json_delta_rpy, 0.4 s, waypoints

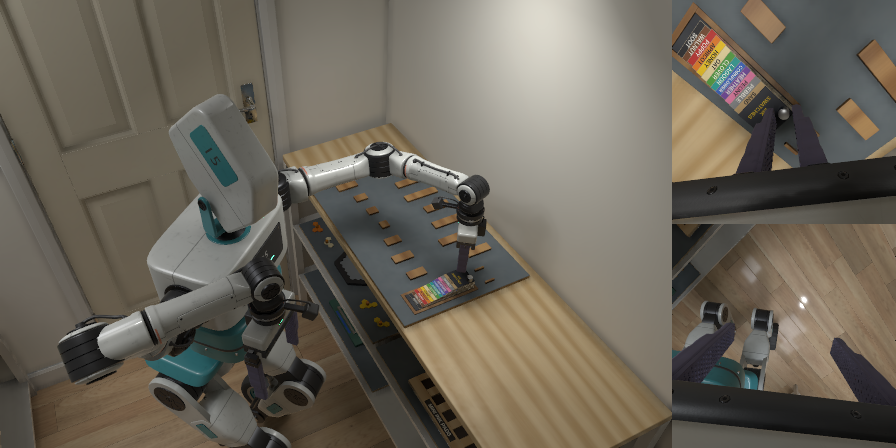R 297 -224 249, 0 0 -100, 0 -100 0, 128. L 546 359 70, 0 0 -100, -18 98 0, 23. Base. Camera 726 -838 1308, -31 67 -68, 92 39 -3

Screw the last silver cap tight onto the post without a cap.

{"right": {"position": {"x": -0.1, "y": -0.1, "z": 0.0}}, "left": {"position": {"x": -17.4, "y": -19.9, "z": 78.8}, "rotation": {"roll": 0.4, "pitch": -0.2, "yaw": 0.0}, "grip": 0.49}}
